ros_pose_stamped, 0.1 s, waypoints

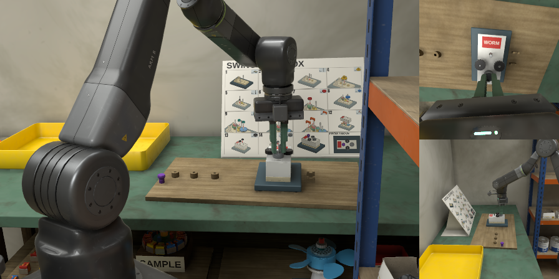R 607 -17 107, 2 0 -100, 62 -79 1, 11. Base. Camera -322 -582 467, 73 61 -30, 63 -77 -4
pose: {position: {x: 0.6073, y: -0.0171, z: 0.1069}, orientation: {x: 0.945, y: 0.328, z: 0.008, w: 0.003}}
gripper: {position: 0.0107}
base: {forward: 0.0000, left: 0.0000, turn_left: 0.000}

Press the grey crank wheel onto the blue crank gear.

pose: {position: {x: 0.6073, y: -0.0170, z: 0.1009}, orientation: {x: 0.946, y: 0.325, z: 0.002, w: 0.001}}
base: {forward: 0.0002, left: -0.0003, turn_left: 0.000}
